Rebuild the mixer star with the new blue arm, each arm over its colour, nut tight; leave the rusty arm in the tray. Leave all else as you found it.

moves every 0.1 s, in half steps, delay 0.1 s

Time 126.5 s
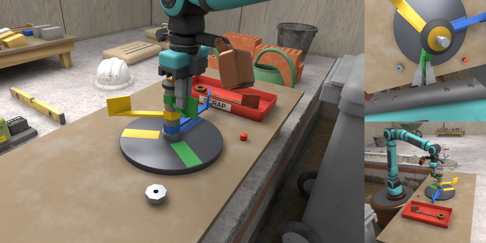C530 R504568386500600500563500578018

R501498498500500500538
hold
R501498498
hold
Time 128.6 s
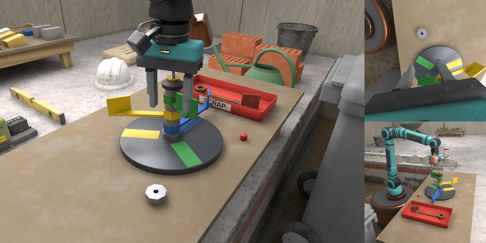C530 R497560366500600500402500520056

R486542454502372501500
R486546454500372503500
R486554454499372502500
R486566454499372502500
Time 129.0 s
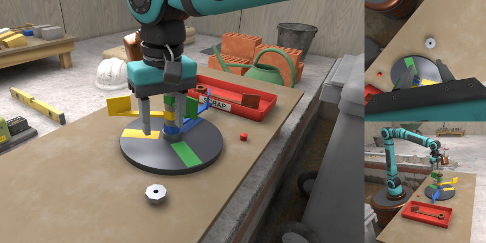C530 R494569357500600500421500439056

R487588457500378500500
R488604461500390500500
R493600471500422500500
R497582482499454502500
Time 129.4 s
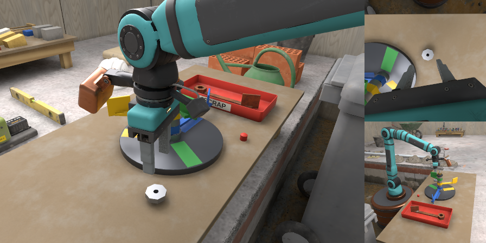C530 R492584351501600501471501404056

R501548493499480502500
R501522498
hold
hold
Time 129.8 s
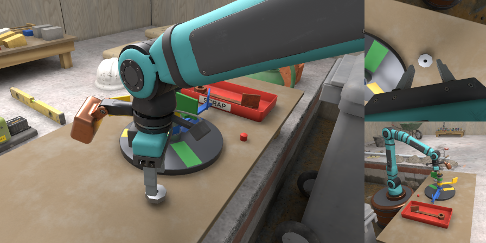C530 R491592349500600500485500401056

hold
R501516498
R501534498
R501546498
R500540500
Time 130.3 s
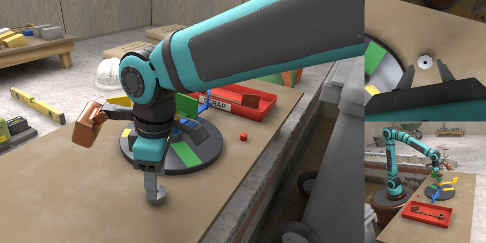C530 R491596349500600500485500401056

R501532498
R501524498
hold
R501506498
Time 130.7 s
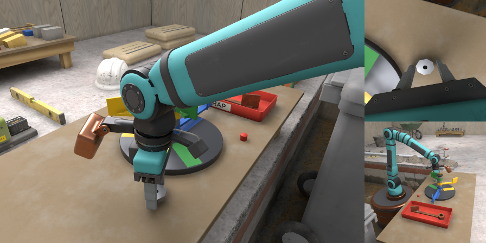C530 R491602349500600500485500401056

hold
hold
hold
R502498501500500500460
R502498501500500500460
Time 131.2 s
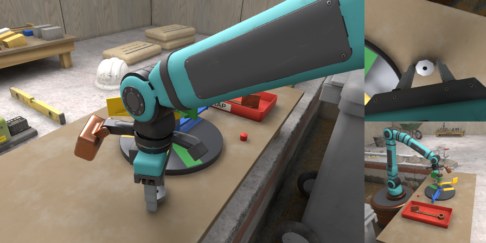C530 R491602349500600500485500401054

R501498498500500500460
R501498498500500500490
R501492498500500500490
R502470501500498500490
R502438507500492500500
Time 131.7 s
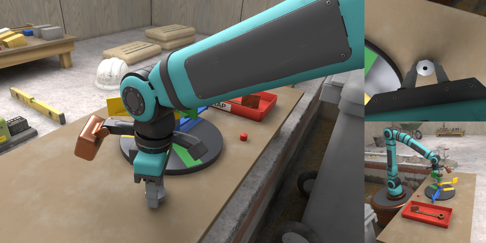C530 R491602349500600500485500401040

R503402524500470500500
R506376545500446500500
R509366566500420500500
R512366581500404500500
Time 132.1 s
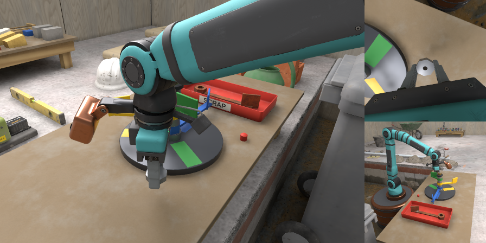C530 R492586354500600500505500400040

R513372593500390500500
R513378598500382500500
R512386600500380500500
R512392600500380500500
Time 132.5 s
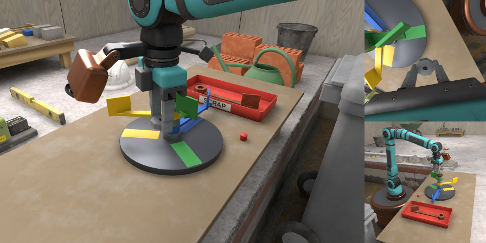C530 R494564370499600500565500424040

R512402600501378498500
R514408601501376498500
R514420601501378498500
R513434598501382498500
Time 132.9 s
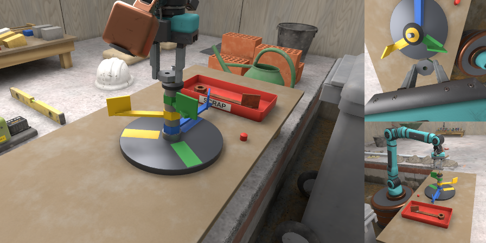C530 R495549385499600500597501477040

R511464580501404498500
R509490557501428498500
R504504529501460498500
hold
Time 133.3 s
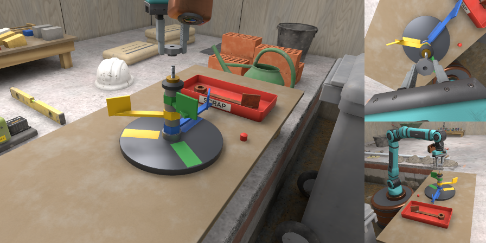C530 R497542401500600500591500540040

R500500500
hold
hold
R500512497
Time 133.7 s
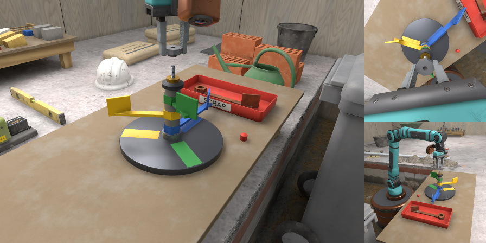C530 R497543402500600500590500544040

R501526498
R503534497
R503532497
R501530496
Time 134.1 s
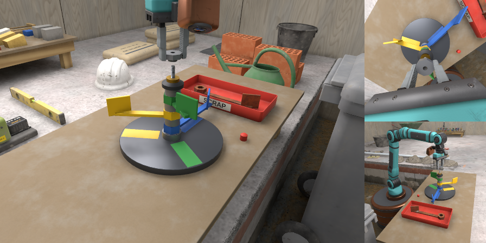C530 R497547402500600500590500544040

R500532497
R500532497
R501528498
R501518498
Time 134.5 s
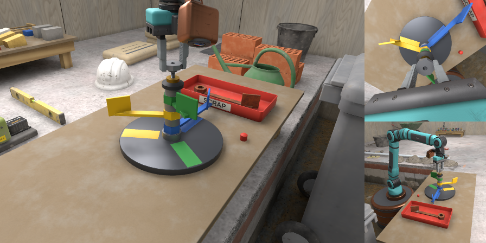C530 R497553402500600500590500544040

hold
hold
hold
R498498499500544500500
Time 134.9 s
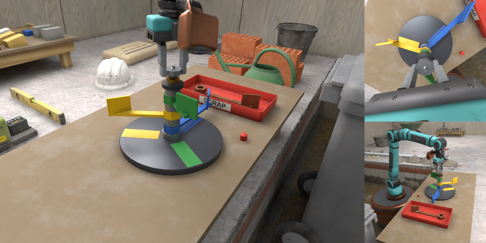C530 R497555402500600500590500544040

R498498499500588500500
R500498500500624500500
R500498500500634500500
R500498500500636500500
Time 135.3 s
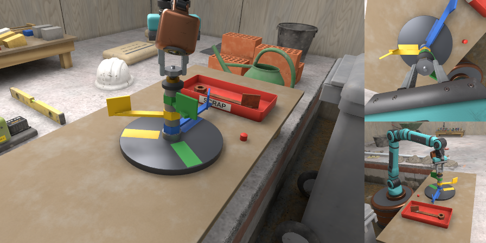C530 R497555402500600500600500496040

R501498498500636500500
R501498498500634500500
R501498498500634500500
R501498498501634498500
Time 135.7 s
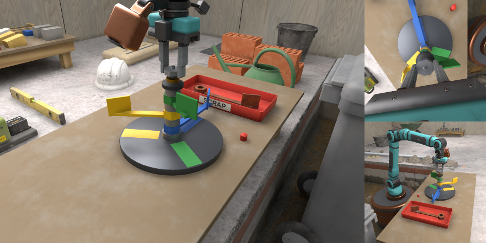C530 R497555402500600500574500432040

R501498498501634498500
R501498498501634498500
R501498498501634498500
R501498498501634498500
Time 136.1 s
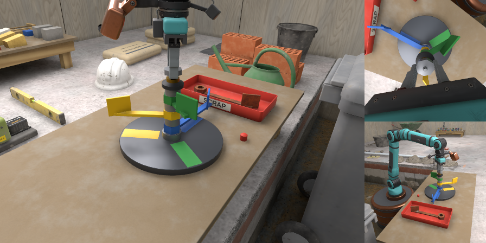C530 R497555402500600500502500400040

R501498498501634498500
R501498498500634500500
R501498498500634500500
R501498498500634500500
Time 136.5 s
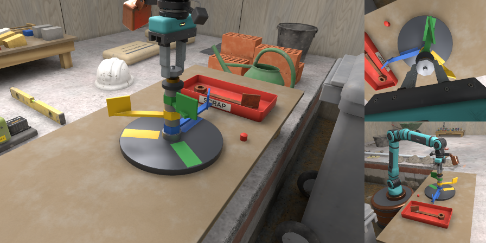C530 R497555402500600500423500436040

R500498497500634500500
R500498497500636500500
R500498497500636500500
R500498497500634500500
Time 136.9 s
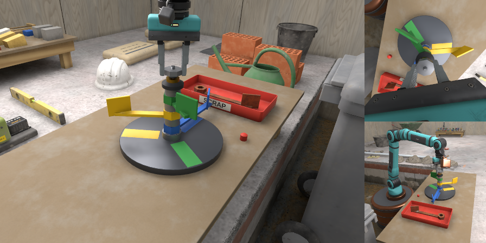C530 R497555402500600500401500511040

R500498497500634500500
R500498497500634500500
R500498497500634500500
R500498497500634500500
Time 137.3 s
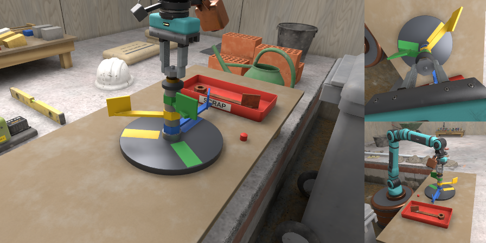C530 R497555402500600500432500573040

R500498497500634500500
R500498497500634500500
R500498497500634500500
R500498497500634500500
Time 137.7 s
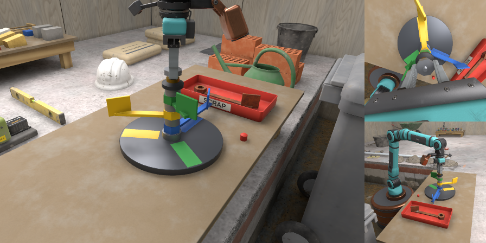C530 R498555402500600500515500599040

R498498499500606500500
R498498499500564500500
hold
hold
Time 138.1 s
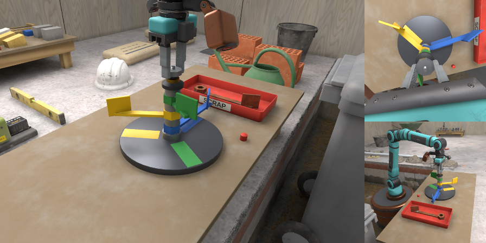C530 R497555402500600500566500575040

hold
R498498499500498500516
hold
hold
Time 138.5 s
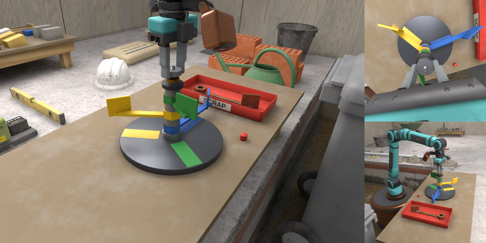C530 R497555402500600500567500574056

R503498497
hold
R503498497500472500500
R501496498500428500500
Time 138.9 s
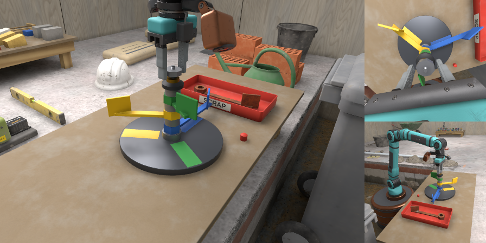C530 R497556402500600500566500575056

R501496498500390500500
R501496498500370500500
R500498497500366500500
R500498497500366500500
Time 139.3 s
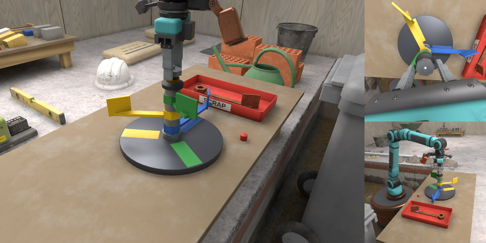C530 R497555402500600500520500598056

R500498497500366500500
R500498497502366501500
R501496498502366501500
R501496498502366501500
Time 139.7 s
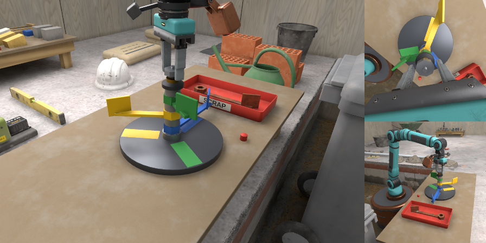C530 R497556402500600500443501582056

R501496498500366500500
R500498497500366500500
R500498497500366500500
R501498496502364501500
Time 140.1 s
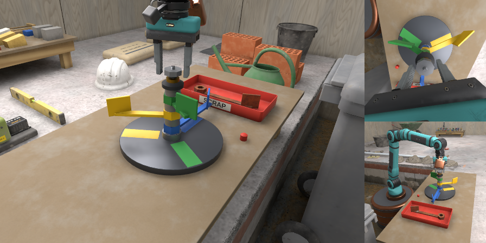C530 R497556402500600500401500516056

R503498497502364501500
R501496498500366500500
R501496498500366500500
R500498500499366502500
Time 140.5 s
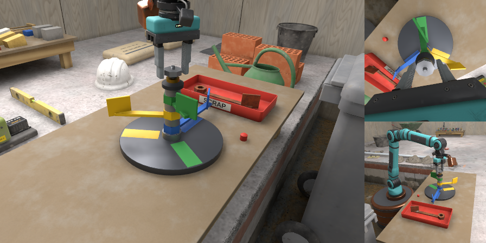C530 R497555402501600500427501432056

R501498498499366502500
R501498498499366502500
R500498497500366500500
R500496497500366500500
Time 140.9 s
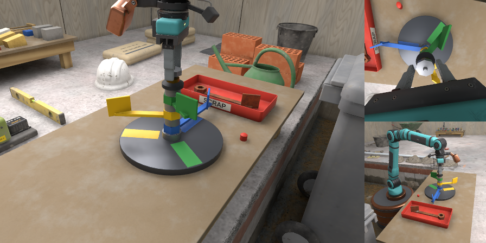C530 R497556402500600500498500400056

R500496497500366500500
R501496498500366500500
R501498498498366499500
R501498498498366499500
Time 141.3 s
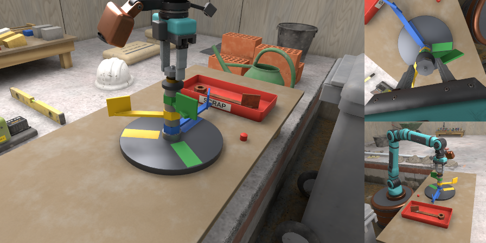C530 R497555402500600501563501423056

R501498498498366499500
R501498498500382500500
R501496498500422500500
R500498497
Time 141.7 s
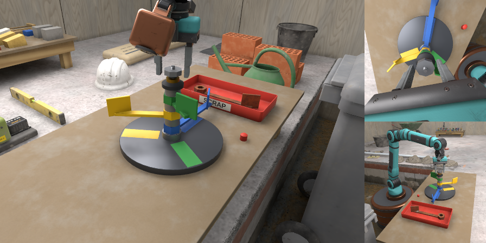C530 R497556402500600500600500490056

hold
R500498497
hold
R501496498500500500460
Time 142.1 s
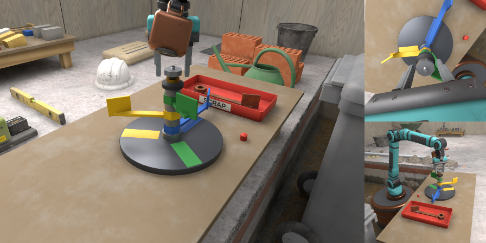C530 R497556402500600500600500506056

R501498498500500500460
R501498498500500500460
R500498497500500500490
R500498497500518500490
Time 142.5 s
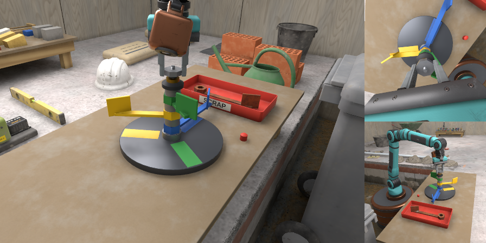C530 R497556402500600500600500506040

R500498497500558500490
R500498497500600500500
R500498497500626500500
R500498497500634500500
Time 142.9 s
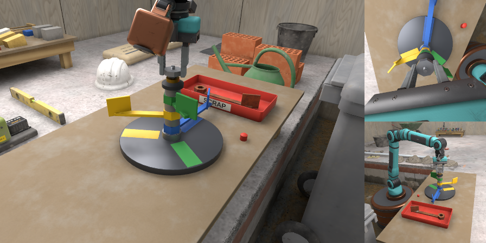C530 R497556402500600500595500469040

R500498497500634500500
R500498497500634500500
R500498497500634500500
R500498497500634500500
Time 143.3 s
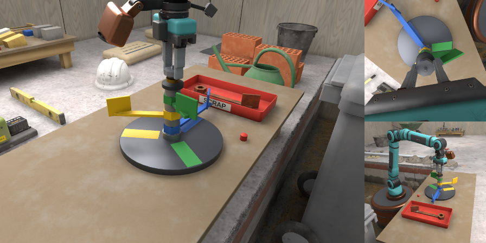C530 R497556402500600500544500410040

R500498497500634500500
R500498497501634498500
R500498497501634498500
R500498497500636500500
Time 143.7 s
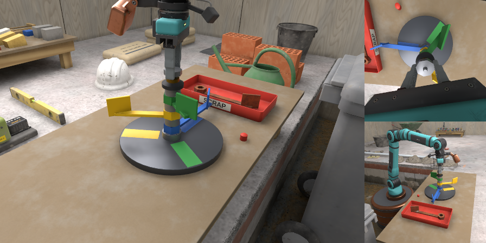C530 R497556402500600500466500406040

R500498497500636500500
R500498497501636498500
R500498497501634498500
R500498497500634500500
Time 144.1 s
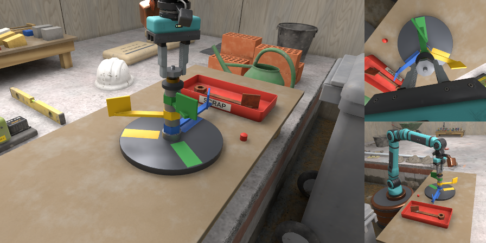C530 R497556402500600500405500469040

R500498497500634500500
R501498498500634500500
R501498498500634500500
R501498498500634500500
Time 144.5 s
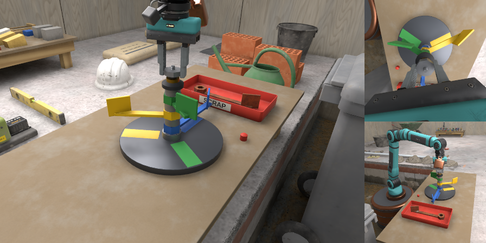C530 R497556402500600500412500547040

R501498498500634500500
R500498497500636500500
R500498497500636500500
R500498497500636500500
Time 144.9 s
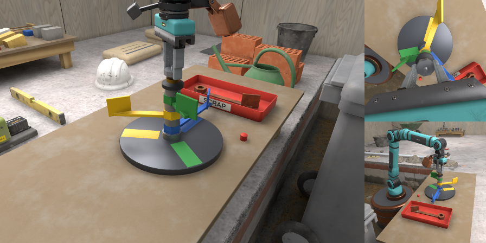C530 R497556402500600500473500596040

R501498498500634500500
R501498498500634500500
R501498498500626500500
R501498498500590500500
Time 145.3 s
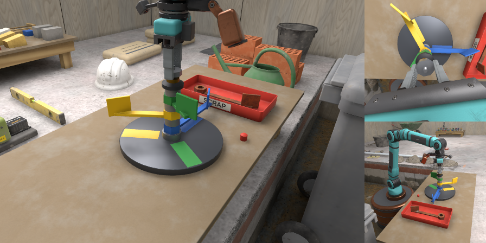C530 R497556402500600500550500587040

hold
R500498497500514500500
hold
hold
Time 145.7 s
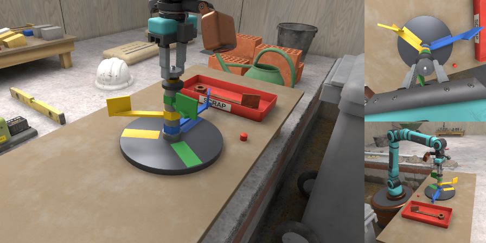C530 R497556402500600500566500575040

R500498497500500500516
hold
hold
hold
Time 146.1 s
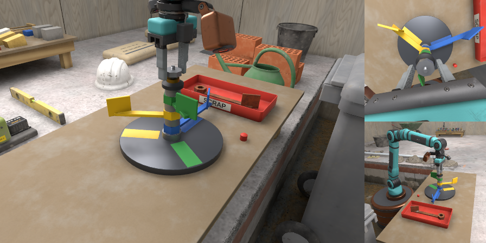C530 R497556402500600500566500575056

R501496498500492500500
R501496498500456500500
R501496498500412500500
R501498498500380500500
R501498498500368500500
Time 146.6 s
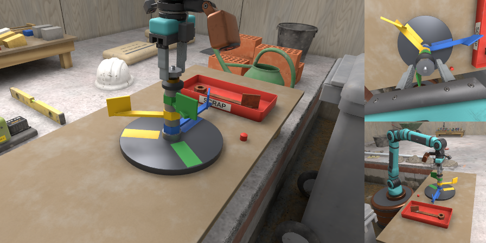C530 R497556402500600500541500591056

R500498497500366500500
R500496497500366500500
R501496496500366500500
R503498497502366501500
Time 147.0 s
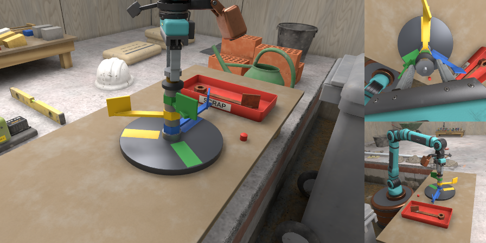C530 R497556402500600499463501593056

R503498497502364501500
R501498498502364501500
R500496497500366500500
R500498497500366500500
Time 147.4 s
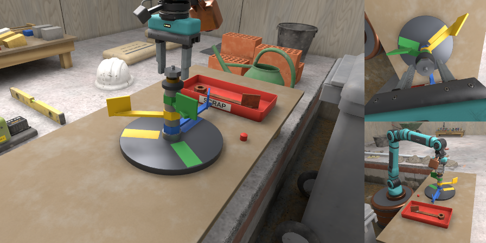C530 R497556402500600500407500537056

R500498497500366500500
R501498498502366501500
R501496498502366501500
R501496498500366500500
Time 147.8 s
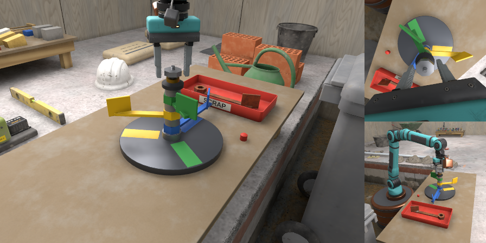C530 R497556402500600500409500459056

R501496498500366500500
R501498498499366502500
R501498498499366502500
R501498498499366502500
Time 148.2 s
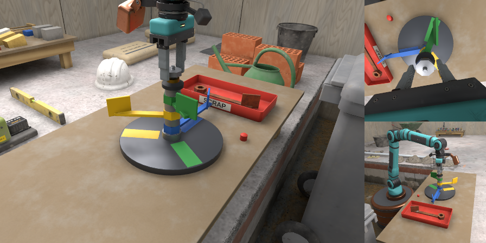C530 R497556402500600500466500406056

R500498497500364500500
R500498497500364500500
R500496497500366500500
R501496498498366499500
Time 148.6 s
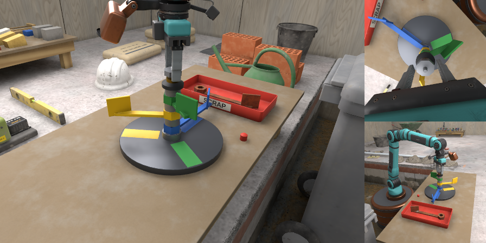C530 R497556402500600501545501411056

R501498498498366499500
R501498498498366499500
R501498498500368500500
R500496497500398500500
